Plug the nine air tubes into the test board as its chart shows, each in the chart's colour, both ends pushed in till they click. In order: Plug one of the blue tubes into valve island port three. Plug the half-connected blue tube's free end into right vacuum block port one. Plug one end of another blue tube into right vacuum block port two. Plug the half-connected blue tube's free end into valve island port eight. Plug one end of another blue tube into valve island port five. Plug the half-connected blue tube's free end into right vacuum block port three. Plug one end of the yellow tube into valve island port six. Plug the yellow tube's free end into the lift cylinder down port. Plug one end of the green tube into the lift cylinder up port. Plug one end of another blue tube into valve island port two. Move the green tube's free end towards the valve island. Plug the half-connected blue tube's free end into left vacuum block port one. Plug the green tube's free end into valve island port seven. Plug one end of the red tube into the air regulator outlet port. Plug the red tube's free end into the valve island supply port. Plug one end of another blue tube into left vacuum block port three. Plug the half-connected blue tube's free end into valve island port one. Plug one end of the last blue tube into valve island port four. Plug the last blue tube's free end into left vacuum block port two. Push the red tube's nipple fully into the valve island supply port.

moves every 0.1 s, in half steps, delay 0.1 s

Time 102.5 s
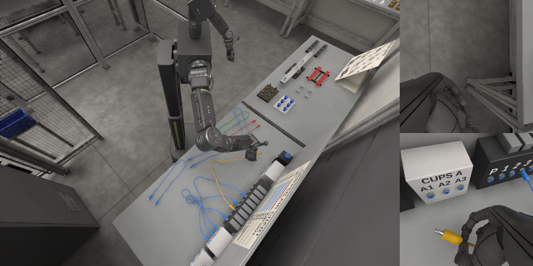C563 R589763348535578553495558418000t517533591i520545592m505538553r491536547l482535543e514676332 L576757548512536408472412462010t515477590i514444592m505463562r492466555l482467550e508671589

R438518440530532500500
R462512461518520500500
Rt499506497i497495497
R492500494t498504498i496497498
Rr500499500
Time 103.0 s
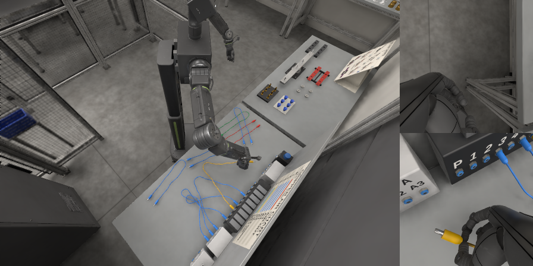C563 R580766339544568558482571432000t516533591i519545592m505538553r491536547l482535543e511666331 L576757548512536408472412462010t515477590i514444592m505463562r492466555l482467550e508671589

Rm500500501r500499501l500499501
hold
hold
Rm500500501 B500495495
B500486486
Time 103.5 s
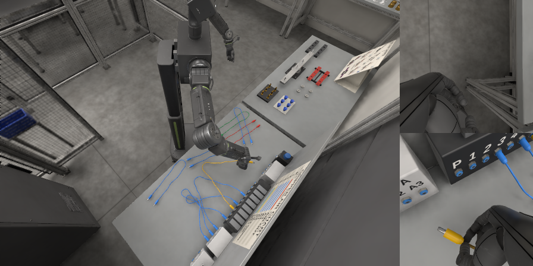C563 R580765339544568558482571432000t514533590i516546592m505537554r491535548l481534544e511666331 L576757548512536408472412462010t515477590i514444592m505463562r492466555l482467550e508671589

B499475476
B498466467
B498457458
B498450451
B497444446
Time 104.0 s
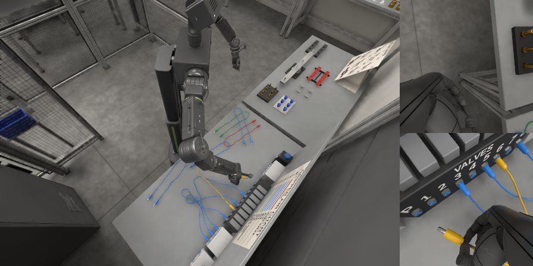C563 R564765311551568553473570434000t514533590i516546592m505537554r491535548l481534544e498666315 L585757519501536407468412466010t515477590i514444592m505463562r492466555l482467550e520670572

B496441442
B496439440
B496438439
B496438440
B496442443
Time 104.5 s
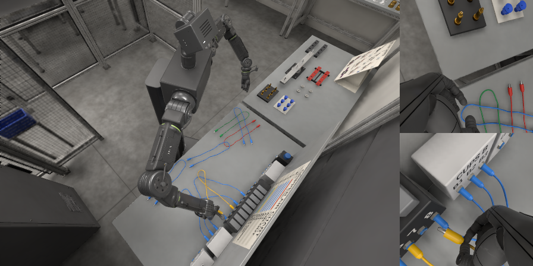C563 R526765265561568540460571442000t514533590i516546592m505537554r491535548l481534544e463665283 L593757463480536409461412474010t515477590i514444592m505463562r492466555l482467550e541670530

B497447448
B497453454
B498460461
B499469469
B499479479
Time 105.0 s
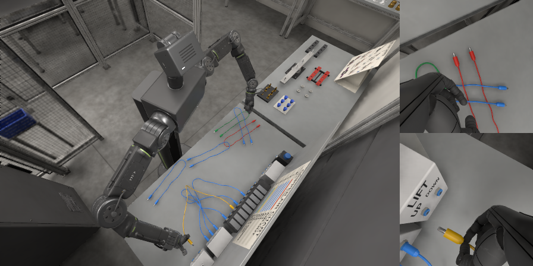C563 R489766235567568529450571450000t514533590i516546592m505537554r491535548l481534544e428665263 L589757418465536414457412481010t515477590i514444592m505463562r492466555l482467550e550671491

B500490490
hold
hold
hold
hold
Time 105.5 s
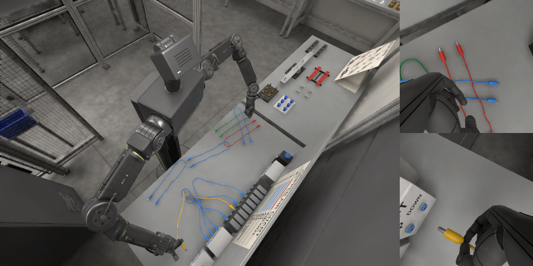C563 R483765232568568527449570451000t514533590i516546592m505537554r491535548l481534544e421666260 L589757412462536415456412482010t515477590i514444592m505463562r492466555l482467550e552671483

hold
hold
hold
hold
R503522489
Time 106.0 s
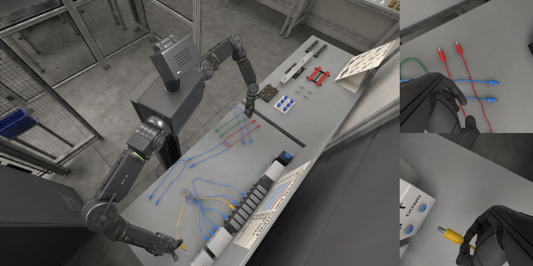C563 R483766231568568527449571451000t514533590i516546592m505537555r491535548l481534544e421666260 L588757412462536415456412482010t515477590i514444592m505463562r492466555l482467550e552671483

R507546472
R513560461
R516560458499498499500t501505498i501495498
R523546463t501506497i501494497m500500499
R524532470r500501499l501501499
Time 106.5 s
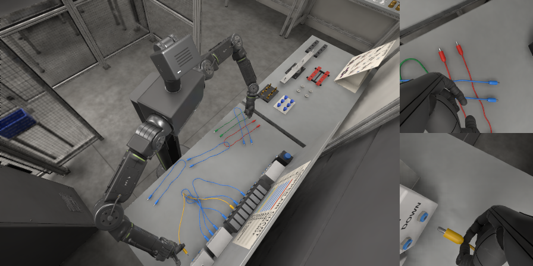C563 R486775225568568528450571451000t514533591i516545592m505537554r491535548l481534544e422678261 L588757412462536415456412482010t515477590i514444592m505463562r492466555l482467550e552671483

R519516483t501508496i501493496
R510506491t501509495i501492495m500500499
Rt501508496
Rt501505497i501495497
Rt501504498i501496498
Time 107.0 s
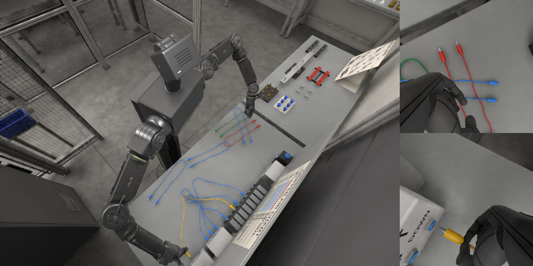C563 R489778222568568528450571450000t514533591i516545592m505537553r491536547l482535543e425686262 L588757412462536415456412482010t515477590i514444592m505463562r492466555l482467550e552671483

Rm500500501l500499501
R500498500503500503500r500499501
R501498499505500506500
R504496499508498509500m500500501
R507496496508498509500
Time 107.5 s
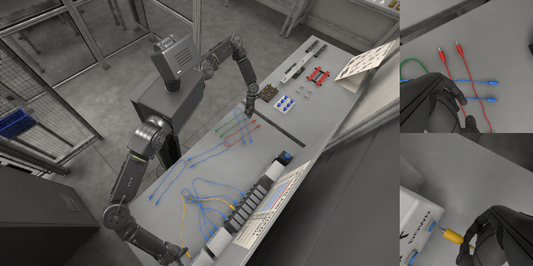C563 R489778222567569529448571452000t515533591i516545592m505537554r492535548l482534544e426686262 L588757412462536415456412482010t515477590i514444592m505463562r492466555l482467550e552671483

R510496493507498507500
R512496489
R513498488
R513498485
R518498484t501505497i501495497
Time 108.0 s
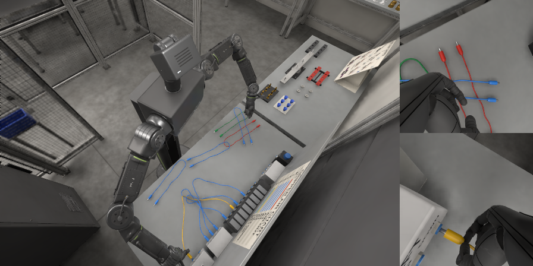C563 R491777220564570532446570454000t514533591i516546592m505537554r491535548l482534544e429689261 L588757412462536415456412482010t515477590i514444592m505463562r492466555l482467550e552671483

R521498481t501506497i501494497m500500499r500501499
R519498483t501507496i501493496l500501499
Rt502507496
R516498488t504508496i502491495r500500499
Rm500501499
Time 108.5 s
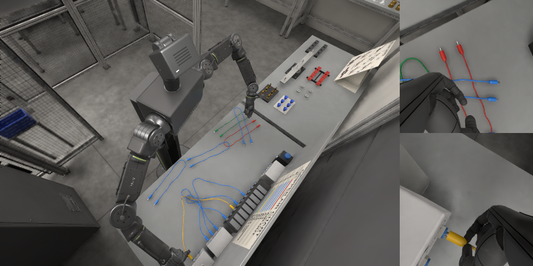C563 R492777218563570532446570454000t510533590i515547592m505537554r492536548l481535543e432692262 L588757412462536415456412482010t515477590i514444592m505463562r492466555l482467550e552671483

Rt505509496
Ri501490494
hold
Rt505508496 L499498499501504499500
R504498499t505504497i501495496m500499502r500500501l500500501 L489482491510518491500
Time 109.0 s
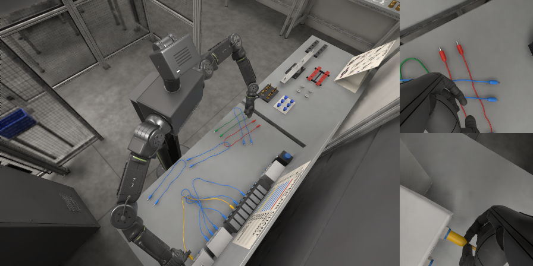C563 R493777218564570532446570454000t510534590i515547592m505538553r492536547l481535543e432692262 L588757412462536415456412482010t515477590i514444592m505463562r492466555l482467550e552671483

R500498503t504496500i500503499m500500505r500499503l500499502 L475468485518536481500
R496498504t504490501i499508499m500499508r500498507l501498506 L457466477524552470500
R491498505t504489502i499508500m500499504l501499504 L443476470526560463500
R481492506t502492500i499506500m500500502 L434494468525564459500
R474482507501498499500t500497500m500500503r500500502l500500501 L426508469522564456500
